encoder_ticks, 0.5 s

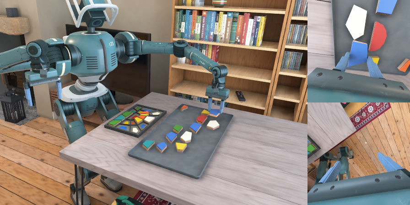R joints 122 96 -97 136 -74 109 -137, 260 -362 207, 0 0 -100, 0 -100 0, 110. L joints 94 41 -112 52 -76 77 -66, 591 389 59, 0 0 -100, -97 -25 -1, 52. Torso joints 260. Base. Camera 1280 -700 621, -67 63 -39, 67 74 2
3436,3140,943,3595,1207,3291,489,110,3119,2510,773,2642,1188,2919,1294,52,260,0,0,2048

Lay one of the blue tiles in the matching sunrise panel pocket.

3434,3142,941,3596,1204,3288,488,110,3179,2528,754,3020,1120,2886,1347,42,262,0,0,2048
